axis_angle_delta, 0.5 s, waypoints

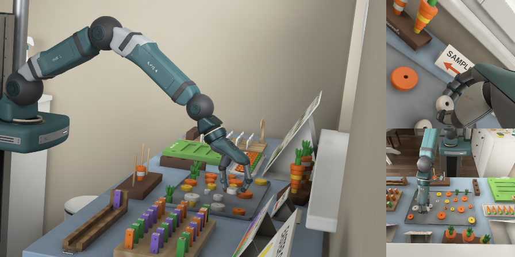R 759 -114 50, 0 0 -100, 98 -18 0, 25, tips 15 27 124, 24 67 125, 6 68 125. Base. Camera 1016 -1806 515, -22 96 -18, 97 24 10

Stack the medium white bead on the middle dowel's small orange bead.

position: -17.0 0.7 8.6; rotation: 0.01 0.07 -1.00 2.5; gripper: 1.1; thumb: 0.1 1.2 -0.3; index: -0.1 -0.6 -0.2; middle: 0.0 -0.5 -0.2
base: 0.0 0.0 0.0
